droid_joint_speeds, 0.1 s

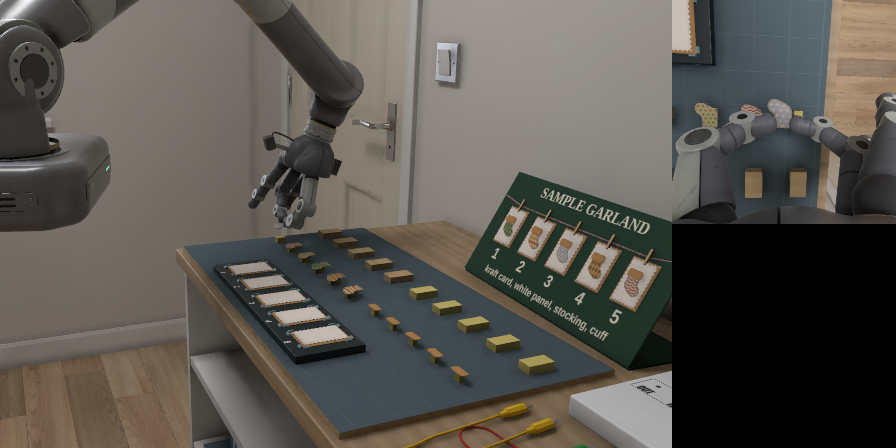R joints -52 54 -20 85 6 78 -107, 448 376 55, -36 -7 -93, -26 97 3, 14, tips 0 -21 158, 30 112 167, 0 16 160, -30 110 168. Torso joints 820. Base. Camera 334 -977 427, 15 95 -26, 99 -15 2

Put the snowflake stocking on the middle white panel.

[0.16, -0.29, -0.08, 0.66, 0.17, -0.43, -0.33, 0.94, 0.000, 0.000, 0.000, 0.000, 0.000, 0.000, 0.000, 0.000, 0.000, 0.000, 0.011, -0.007, 0.008, 0.000, 0.000, 0.00]
